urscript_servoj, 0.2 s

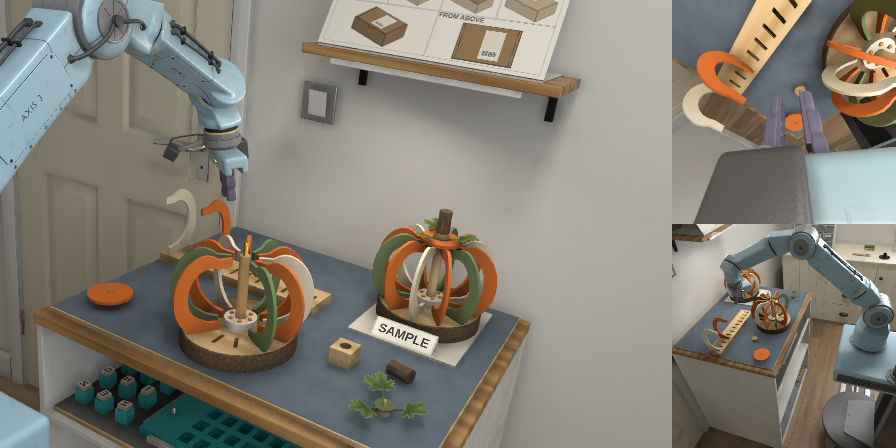R joints -7 44 -4 74 -22 65 25, 698 33 224, 13 -10 -99, -58 -81 1, 16. Torso joints 592. Base. Camera -264 -664 610, 85 41 -34, 47 -87 12
servoj([-0.1270, 0.7680, -0.0733, 1.2834, -0.3824, 1.1346, 0.4300])
rq_move(198)
set_torso([0.592])
set_base([0.000, 0.000, 0.0000])

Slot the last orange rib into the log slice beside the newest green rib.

servoj([-0.1191, 0.8674, 0.0314, 1.1205, -0.4279, 1.1740, 0.1505])
set_base([0.000, 0.000, -0.0003])
